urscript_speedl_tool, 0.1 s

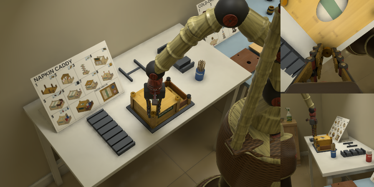R 65 1324 1052, 0 100 0, 100 0 3, 23. Base. Camera 1447, 0 75 66, 100 0 0

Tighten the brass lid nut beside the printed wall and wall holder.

speedl(in_tool([0.000, 0.002, 0.010, -0.01, 0.01, 2.05]), a=5)
rq_move(229)
set_base([0.000, 0.000, 0.00])
